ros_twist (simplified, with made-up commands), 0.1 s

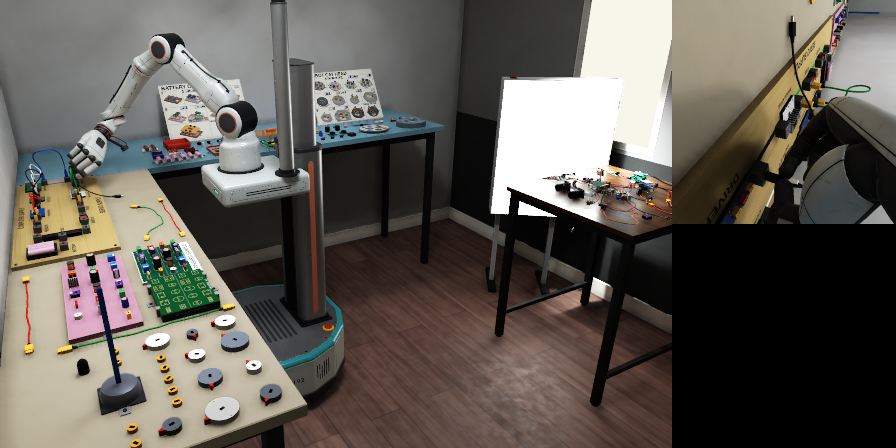R 621 -324 902, 81 -3 -59, -1 100 -7, 0, tips 23 54 154, 26 78 157, 9 63 93, -14 60 83, -31 57 75. Base. Camera 625 1873 1516, -42 -82 -39, -89 46 -2

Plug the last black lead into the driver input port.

twist: {linear: {x: 0.000, y: 0.000, z: 0.000}, angular: {x: 0.00, y: 0.00, z: 0.00}}
gripper: {position: 0.003}
thumb: {thumb_x: -0.004, thumb_y: -0.036, thumb_z: 0.009}
index: {index_x: -0.010, index_y: 0.042, index_z: 0.012}
middle: {middle_x: 0.000, middle_y: -0.006, middle_z: 0.023}
ring: {ring_x: 0.001, ring_y: -0.006, ring_z: 0.023}
little: {little_x: 0.001, little_y: -0.011, little_z: 0.027}
cmd_vel: {linear: {x: 0.000, y: 0.000}, angular: {z: 0.00}}
